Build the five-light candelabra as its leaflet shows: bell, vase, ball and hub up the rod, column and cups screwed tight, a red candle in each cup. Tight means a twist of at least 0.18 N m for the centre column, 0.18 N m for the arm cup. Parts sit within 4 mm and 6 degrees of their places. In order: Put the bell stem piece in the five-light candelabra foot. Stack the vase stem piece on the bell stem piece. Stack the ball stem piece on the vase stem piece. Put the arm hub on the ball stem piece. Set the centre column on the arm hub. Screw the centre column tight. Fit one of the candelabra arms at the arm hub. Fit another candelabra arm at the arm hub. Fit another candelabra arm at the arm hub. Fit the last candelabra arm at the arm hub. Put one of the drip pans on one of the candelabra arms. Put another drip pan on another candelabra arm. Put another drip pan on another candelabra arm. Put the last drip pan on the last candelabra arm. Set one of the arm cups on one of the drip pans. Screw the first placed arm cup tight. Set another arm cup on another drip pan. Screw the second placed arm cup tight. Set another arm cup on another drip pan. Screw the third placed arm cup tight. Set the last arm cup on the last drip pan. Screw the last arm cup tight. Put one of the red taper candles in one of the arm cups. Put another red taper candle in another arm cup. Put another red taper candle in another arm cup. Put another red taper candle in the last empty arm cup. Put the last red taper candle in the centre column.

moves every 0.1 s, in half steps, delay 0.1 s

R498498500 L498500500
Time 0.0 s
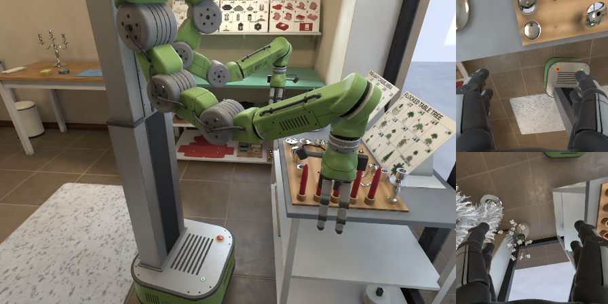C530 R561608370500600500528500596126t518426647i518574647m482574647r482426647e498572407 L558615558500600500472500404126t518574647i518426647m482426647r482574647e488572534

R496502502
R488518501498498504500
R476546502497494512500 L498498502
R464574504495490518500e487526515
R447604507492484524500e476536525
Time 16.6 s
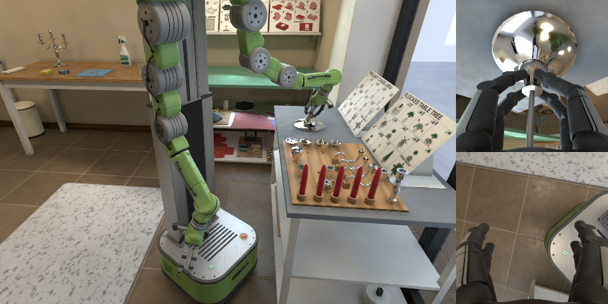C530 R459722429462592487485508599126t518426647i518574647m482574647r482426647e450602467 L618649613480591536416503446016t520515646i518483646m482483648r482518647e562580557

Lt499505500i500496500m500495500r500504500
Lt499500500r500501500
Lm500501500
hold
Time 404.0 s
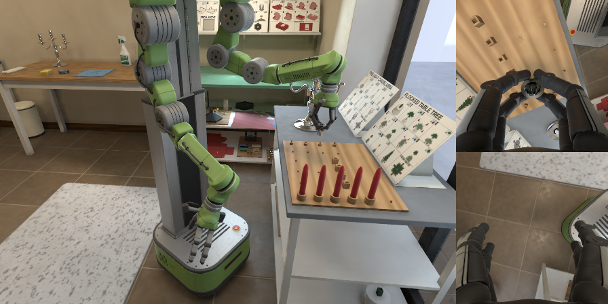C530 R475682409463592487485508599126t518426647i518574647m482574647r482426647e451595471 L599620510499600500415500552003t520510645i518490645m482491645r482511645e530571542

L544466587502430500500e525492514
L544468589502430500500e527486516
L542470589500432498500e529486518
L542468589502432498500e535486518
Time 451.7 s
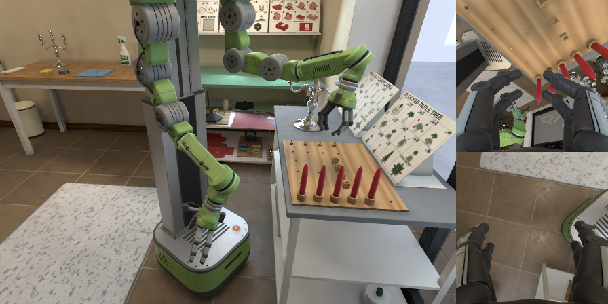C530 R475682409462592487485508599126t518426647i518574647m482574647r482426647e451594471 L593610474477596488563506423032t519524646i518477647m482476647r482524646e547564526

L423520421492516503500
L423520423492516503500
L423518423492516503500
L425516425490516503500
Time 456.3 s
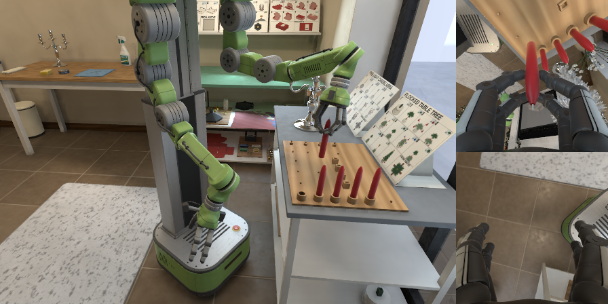C530 R475681409463592487485508599126t518426647i518574647m482574647r482426647e451594471 L587604464478594473576499434016t519516646i518484646m482494643r482507643e542565527

R498498502 L577466579500468500500
L577466581502470500500
R500496502 L575468585502470500500
L573472587500468500500
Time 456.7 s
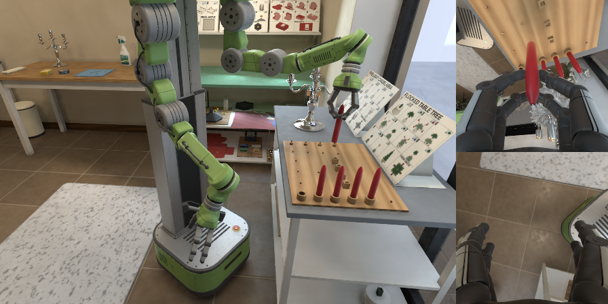C530 R475681409463592487485508599126t518426647i518574647m482574647r482426647e451594471 L604596480484594469588500453016t519516646i518484646m482494643r482507643e548560533

L568474589500468498500
L566474590502468498500
R498498500 L562472592502468498500
L558470596500468500500
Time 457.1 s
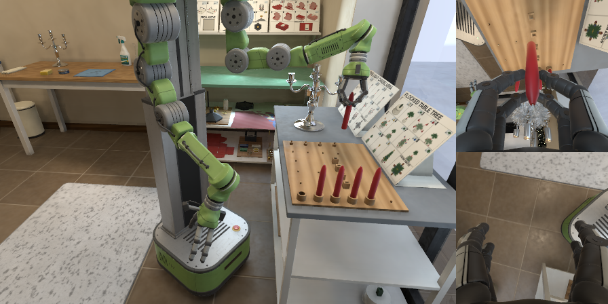C530 R475681409463592487485508599126t518426647i518574647m482574647r482426647e451594471 L619591499491594466597500475016t519516646i518484646m482494643r482507643e554556540

R498498500 L552470598500468498500
L548468599502468498500
R498498502 L544466601502468500500
L539464603500468500500
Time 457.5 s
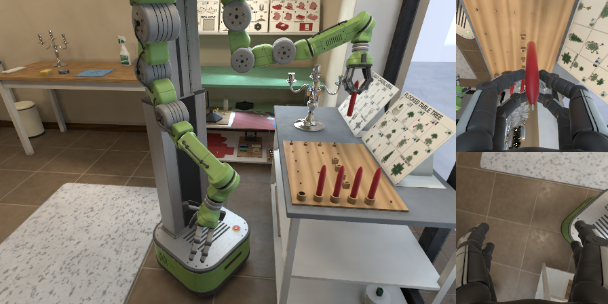C530 R475680409462592487485508599126t518426647i518574647m482574647r482426647e451594471 L631585519499594465600500498016t519516646i518484646m482494643r482507643e559551547

R498498500 L533466604500468498500e517482541
R498496500 L529464606502468498500e517484541
L525460606502468498500
L521460606502468500500
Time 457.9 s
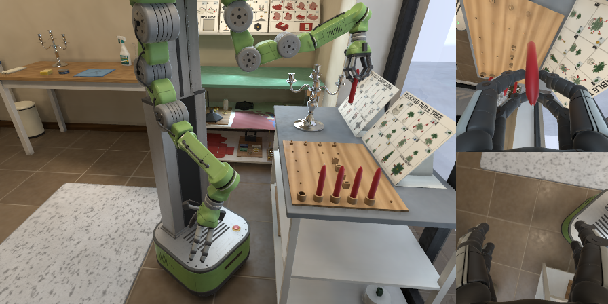C530 R475680409462592487485508599126t518426647i518574647m482574647r482426647e451594471 L640578541507594466598500521016t519516646i518484646m482494643r482507643e563547556

L517462605500468500500
R498498500 L513460607500468498500
L509462609502468498500
R498498500 L505462609502468500500
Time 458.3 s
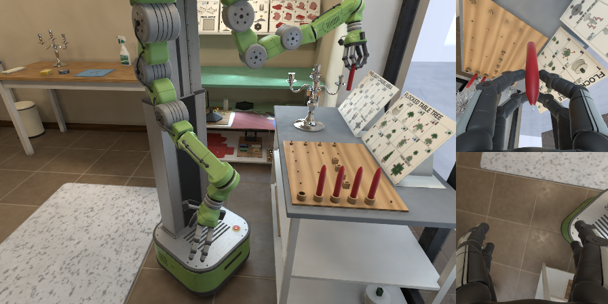C530 R475680409462592487485508599126t518426647i518574647m482574647r482426647e451594471 L645571563515594468590500543016t519516646i518484646m482494643r482507643e566540566

L503464608502468500500
R498498500 L499464610502468498500
L491468610502468498500
R498498500 L485470609500468500500
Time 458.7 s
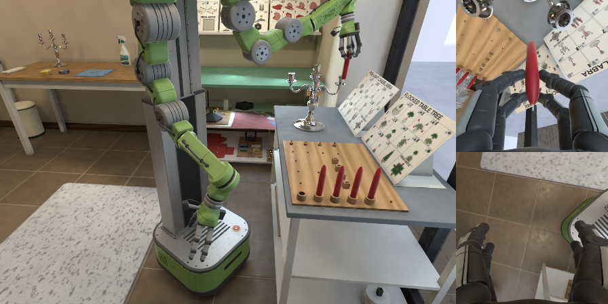C530 R475679409462592487485508599126t518426647i518574647m482574647r482426647e451593471 L646564586522594473578500562016t519516646i518484646m482494643r482507643e567534576

R498498498 L477476611500468500500
L469480610502468498500
R498498500 L461490608502468498500
L457494607502468500500
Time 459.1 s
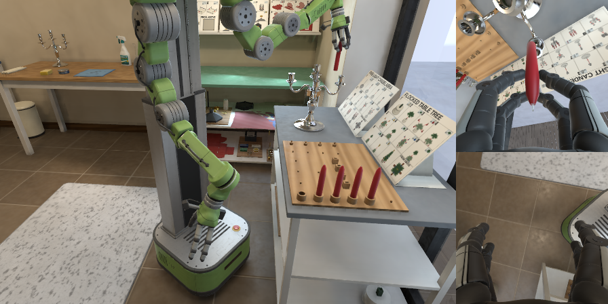C530 R475679409462592487485508599126t518426647i518574647m482574647r482426647e451593471 L643559610527594478562500578016t519516646i518484646m482494643r482507643e565530586

R498498500 L457502607500468500500
L459504604500470500500
R498498500 L466506590502474500500
R498498500 L473504570502478498500e490508531
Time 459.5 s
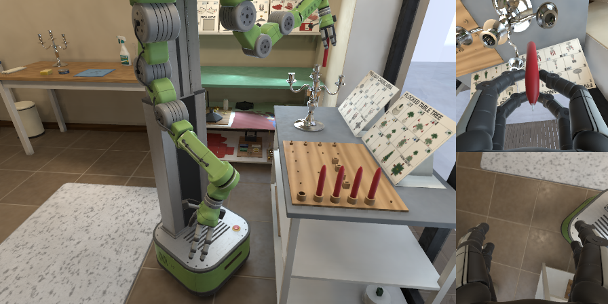C530 R475679409462592487485508599126t518426647i518574647m482574647r482426647e451593471 L635559633531594485543501590016t519516646i518484646m482494643r482507643e561529595

L485500539e495510520
L491498513502496500500e497506508
hold
hold
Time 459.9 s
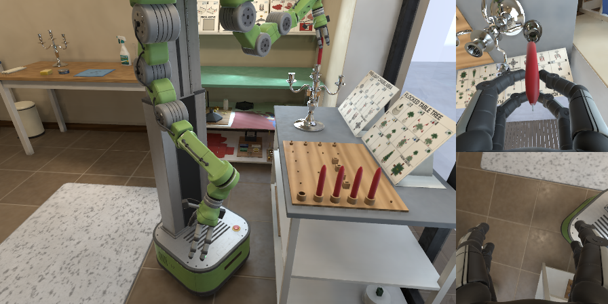C530 R475678409462592487485508599126t518426647i518574647m482574647r482426647e451594471 L631560643533594488534500594016t519516646i518484646m482494643r482507643e560530600

hold
hold
hold
L496498498
Lt500490496i500511496
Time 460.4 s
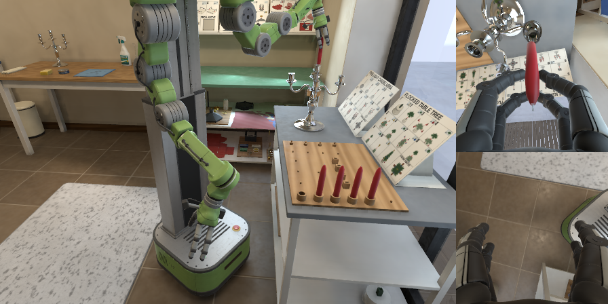C530 R475679409462592487485508599126t518426647i518574647m482574647r482426647e451594471 L631560642533594489534500594016t519516646i518484646m482494643r482507643e560530600

hold
hold
L490506507498500500500
L485516517
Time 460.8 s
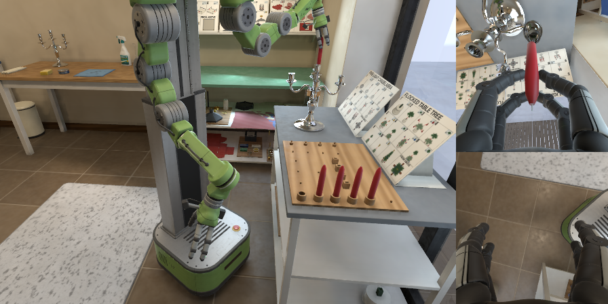C530 R475679409462592487485508599126t518426647i518574647m482574647r482426647e451594471 L631560642533594489534500594016t519515646i518483646m482494643r482507643e560530599

L487520515498500502500
L491518507
hold
L496502498
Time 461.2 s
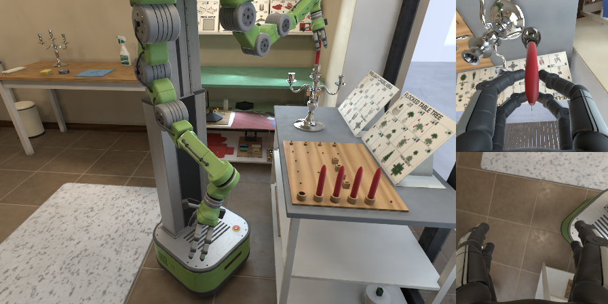C530 R475679409462592487485508599126t518426647i518574647m482574647r482426647e451594471 L630564645531594487534501594016t519515646i518483646m482494643r482507643e559532601

hold
hold
L496500500
L496504500
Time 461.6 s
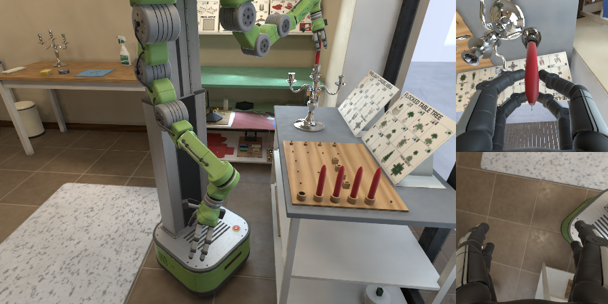C530 R475679409462592487485508599126t518426647i518574647m482574647r482426647e451594471 L630564645532594488534501594016t519515646i518483646m482494643r482507643e559532601

L498510500
L498514500
hold
L496502498
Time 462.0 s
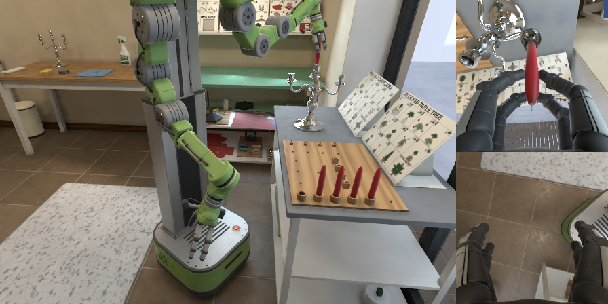C530 R475679409462592487485508599126t518426647i518574647m482574647r482426647e451594471 L630567645532594487534501594016t519515646i518483646m482494643r482507643e559534601

hold
hold
L496510500
L496520500
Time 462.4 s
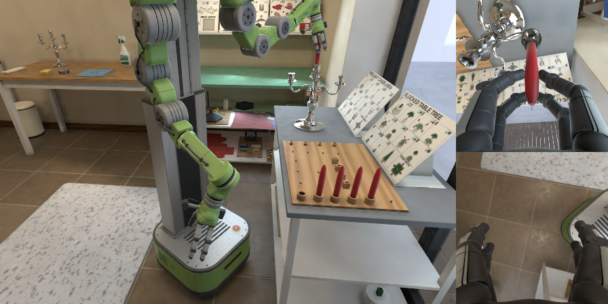C530 R475679409462592487485508599126t518426647i518574647m482574647r482426647e451594471 L630567644532594488534501594016t519515646i518483646m482494643r482507643e559534601

L496524500
L498516500t500493497i500509497m500503499r500497499
L498510498t500498499i500503499m500501500r500499500
L496502498t500501500i500499500m500499500r500501500
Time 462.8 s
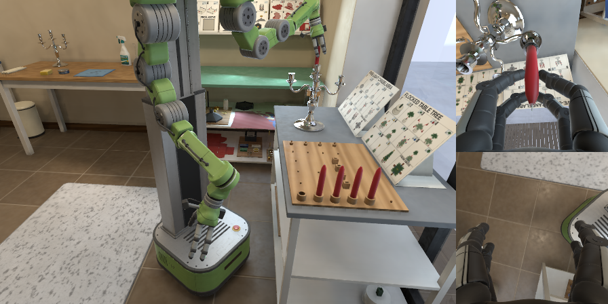C530 R475679409462592487485508599126t518426647i518574647m482574647r482426647e451594471 L630572645532594487534501594016t519515646i518483646m482494643r482507643e558538600

Lt500501500i500499500m500499500r500501500
Lt500502500i500498500m500498500r500502500
Lt500502500i500498500m500497500r500503500
Lt500506500i500494500m500491501r500508501
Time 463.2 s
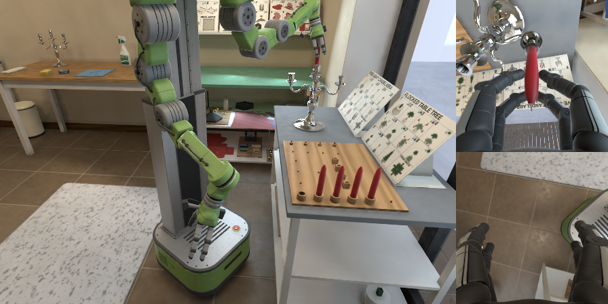C530 R475679409462592487485508599126t518426647i518574647m482574647r482426647e451594471 L629572644532594488534501594020t519517646i518481647m482492643r482509643e558538600

Li500495500m500488502r500511502
Li500497500m500488502r500511502
Lm500491502r500508502
hold
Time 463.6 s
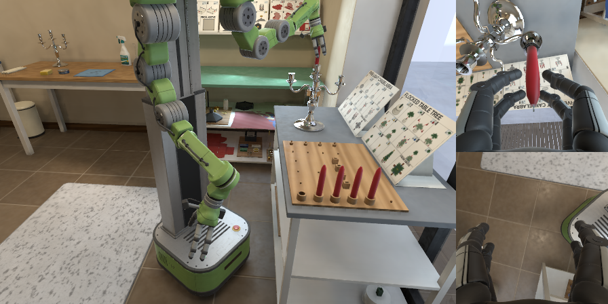C530 R475679409462592487485508599126t518426647i518574647m482574647r482426647e451594471 L629572644532594487534501594030t519523646i518477647m482481645r482519645e558538600

Lm500497501r500503501
hold
hold
L498472500
L498446498
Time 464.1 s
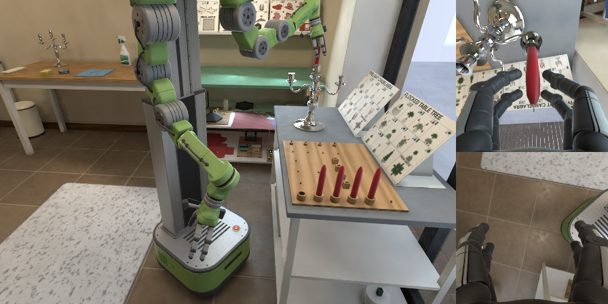C530 R475679409462592487485508599126t518426647i518574647m482574647r482426647e451594471 L629572644531594487534501594030t519523646i518477647m482477646r482523646e558538600

L498428498
L500424494
L515416483500498500500e516444501
L530414466500496500500e526450494
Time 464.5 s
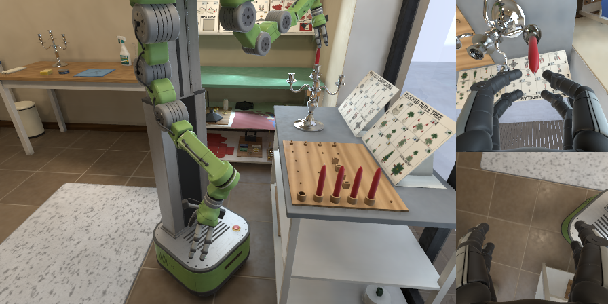C530 R475679409462592487485508599126t518426647i518574647m482574647r482426647e451594471 L630557644532594488534501594030t519523646i518477647m482477646r482523646e559529601

L548422447
L559436432500496500500
L561456418e540480465
L558472410500496498500e537498458
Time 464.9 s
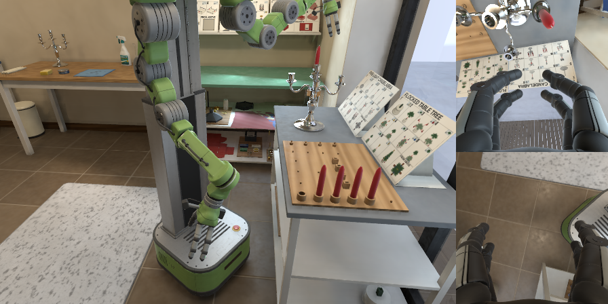C530 R475679409462592487485508599126t518426647i518574647m482574647r482426647e451593471 L641543632532594489531501595030t519523646i518477647m482477646r482523646e566518597

Re500500502 L551490401500496498500e529512450
L539502396500496498500
R498500500 L525516391
L513524391500498500500
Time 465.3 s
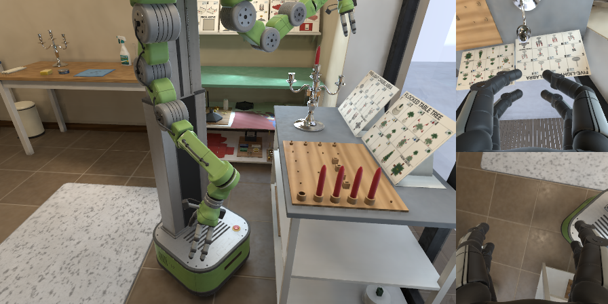C530 R475679409462592487485508599126t518426647i518574647m482574647r482426647e451593471 L651542611533594490528500596030t519523646i518477647m482477646r482523646e572520587

L501530390498496500500
L493536391498496500500
L487540395
L485542395500498502500
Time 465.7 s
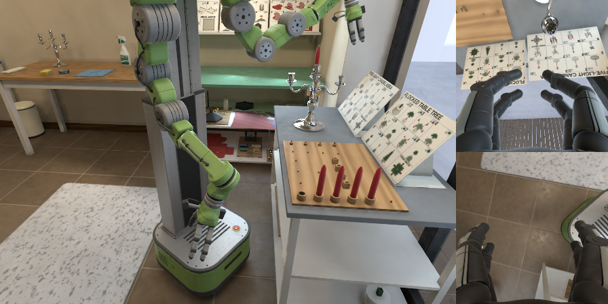C530 R475679409462592487485508599126t518426647i518574647m482574647r482426647e451593471 L652549589534594491526500597030t519523646i518477647m482477646r482523646e569529574

L481542397500496502500
L477544398498496500500
L473546398498496500500
L468546400
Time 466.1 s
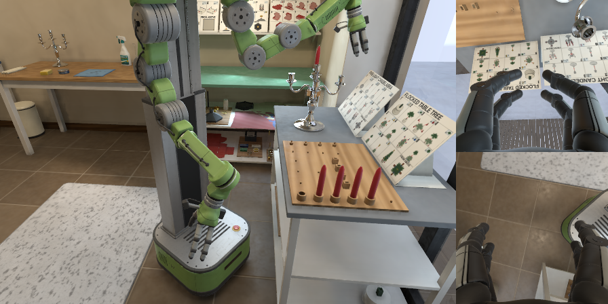C530 R475679409462592487485508599126t518426647i518574647m482574647r482426647e451593471 L648558567534594492523500597030t519523646i518477647m482477646r482523646e564539562

Re500498500 L466544400500498502500e471548454
L464546401500498502500
L464548401498496502500
L462546403
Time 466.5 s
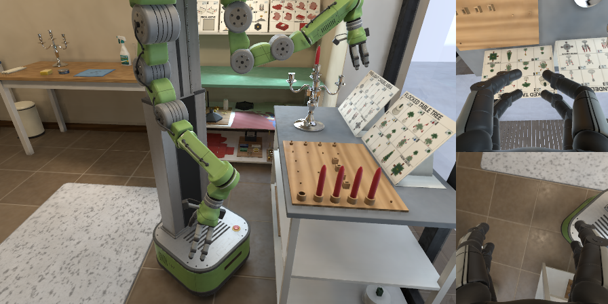C530 R475679409462592487485508599126t518426647i518574647m482574647r482426647e451593471 L642568546534594493521500598030t519523646i518477647m482477646r482523646e556549552

L460546403500498500500
L458546405500496500500
L456546405
L456546405498498502500
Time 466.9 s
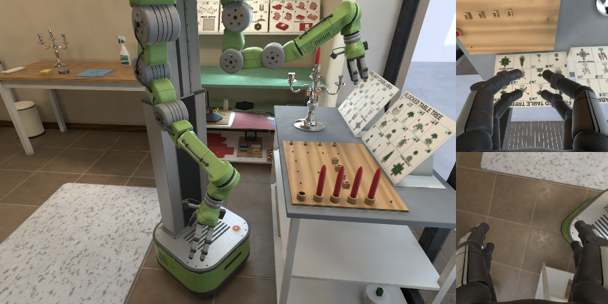C530 R475679409462592487485508599126t518426647i518574647m482574647r482426647e451593471 L634578526534594494518500598030t519523646i518477647m482477646r482523646e548557544

L454548407498498502500
L452546409500496500500
L450544409500496500500
L448544408
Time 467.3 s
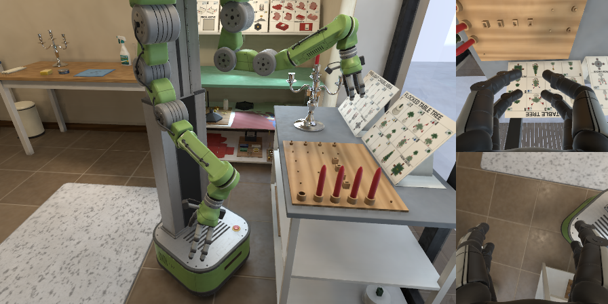C530 R475679409462592487485508599126t518426647i518574647m482574647r482426647e451593471 L624588506534594495515499599030t519523646i518477647m482477646r482523646e540562539

L448544408498498500500
L446546410498496500500
L446544410
L444544410500496502500
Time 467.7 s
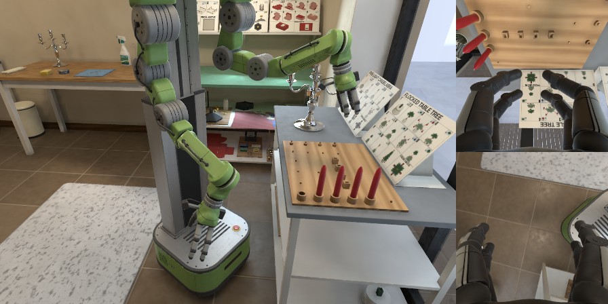C530 R475679409462592487485508599126t518426647i518574647m482574647r482426647e451593471 L614597487535594496512500599030t519523646i518477647m482477646r482523646e535566534

L444542410
L444542410498498500500
L444540412498498500500
L442540412498496500500
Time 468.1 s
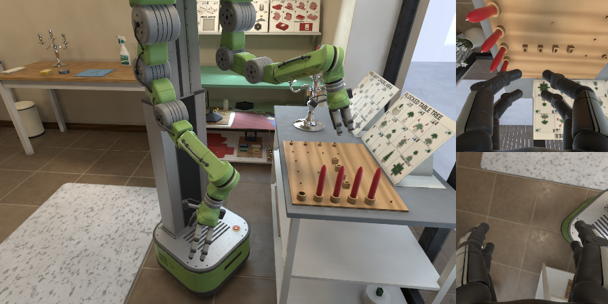C530 R475679409462592487485508599126t518426647i518574647m482574647r482426647e451593471 L602607468534594497510499599030t519523646i518477647m482477646r482523646e532567527

L441540414498496500500
L443540416
L451534427500498500500
L462526443
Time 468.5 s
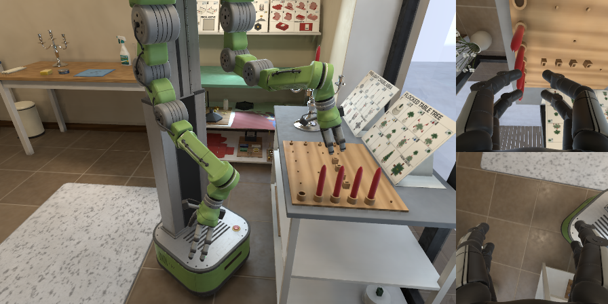C530 R475679409462592487485508599126t518426647i518574647m482574647r482426647e451593471 L590615450535594498508499600030t519523646i518477647m482477646r482523646e530568518

L478514471
L491504491
hold
hold
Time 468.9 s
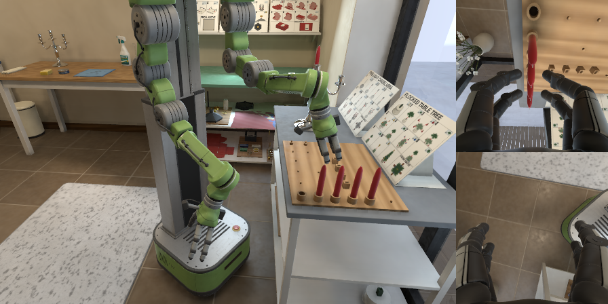C530 R475679409463592487485508599126t518426647i518574647m482574647r482426647e451593471 L586618444535594499507499600030t519523646i518477647m482477646r482523646e530567513

hold
hold
L502498502
L502498504
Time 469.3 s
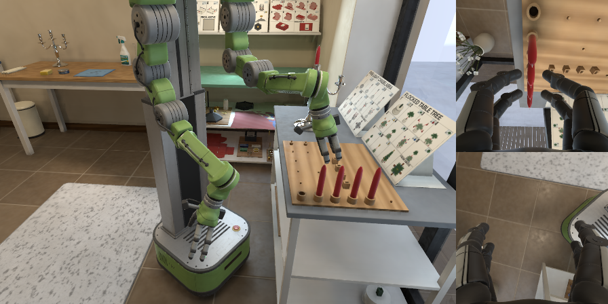C530 R475679409463592487485508599126t518426647i518574647m482574647r482426647e451593471 L586618444535594498507499600030t519523646i518477647m482477646r482523646e530567514

hold
L500500504
hold
hold
L500512502498498500500
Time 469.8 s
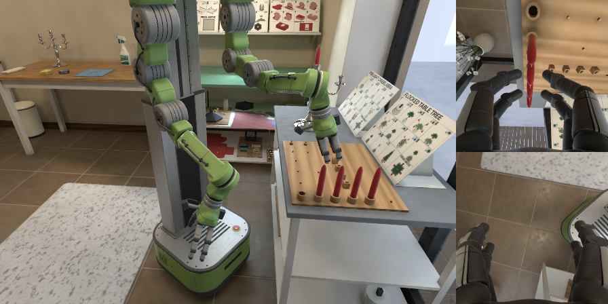C530 R475679409463592487485508599126t518426647i518574647m482574647r482426647e451593471 L587618444535594498507499600030t519523646i518477647m482477646r482523646e530567514

L502528502
L502546502
L502556500
L500562502
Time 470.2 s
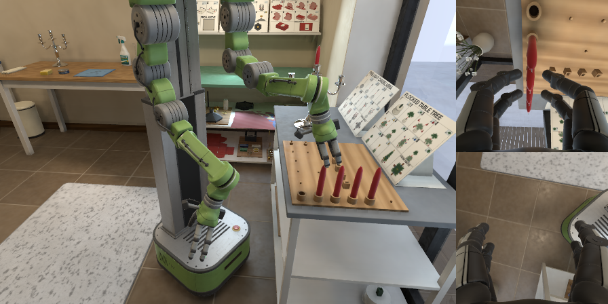C530 R475679409463592487485508599126t518426647i518574647m482574647r482426647e451593471 L587624444535594498506500600030t519523646i518477647m482477646r482523646e530569514

L500556502t500498500i500503500m500502500r500498500
L500544502t500493500i500508500m500508500r500492500
L500528502t500499500i500502499m500501500r500499500
L498514504t500496499i500507498m500507498r500493498
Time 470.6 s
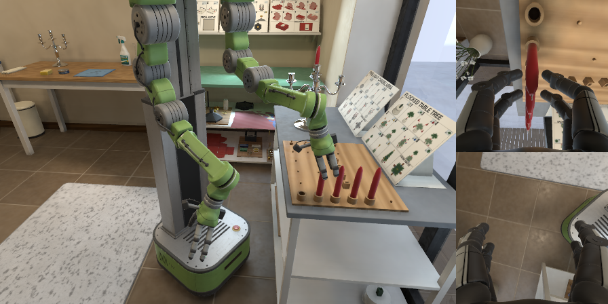C530 R475679409463592487485508599126t518426647i518574647m482574647r482426647e451593471 L587635444534594498506500600026t519521646i518479647m482479646r482521646e530573514

Lt500498500i500503500m500503500r500497500
hold
Lt500502501i500497501m500502501r500498501
Lt500501500i500501500m500499500r500501500
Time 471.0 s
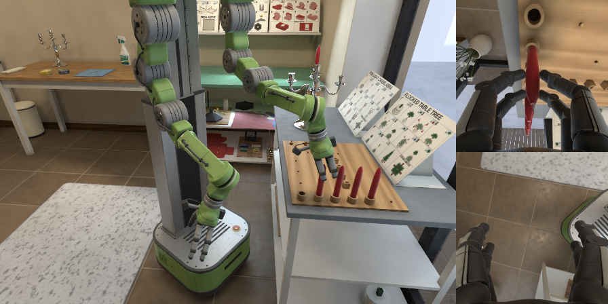C530 R475679409463592487485508599126t518426647i518574647m482574647r482426647e451593471 L587637444535594498506500600019t519518646i518483646m482484646r482516646e530574514

L500500502500500502500t500497499i500506498m500504499r500496499
Lt500491497i500512496m500510496r500490496
Lt500490497i500514495m500512495r500488495
hold
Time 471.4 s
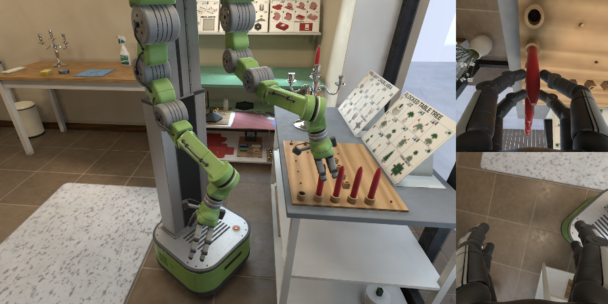C530 R475679409463592487485508599126t518426647i518574647m482574647r482426647e451593471 L587638444534594498506500600017t519518646i518484646m482487645r482513645e530574514

Lt500491497i500513495m500505498r500495498
L500494502
L500474502
L500448502
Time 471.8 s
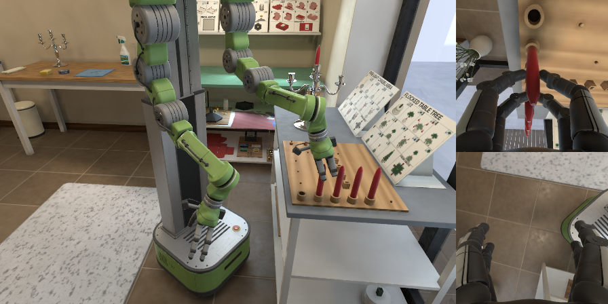C530 R475679409463592487485508599126t518426647i518574647m482574647r482426647e451593471 L587637444534594498506500600016t519517646i518485646m482493643r482507643e530574514

L502426506
L507416514
L520410531500500500500
L531408546
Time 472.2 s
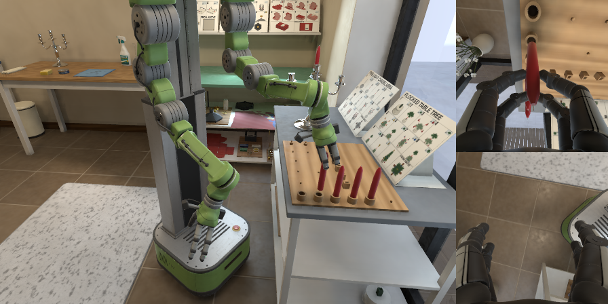C530 R475679409463592487485508599126t518426647i518574647m482574647r482426647e451593471 L588624446534594498506500600016t519517646i518485646m482493643r482507643e530570515

L540416561
L546422569
L551428573
L553432578
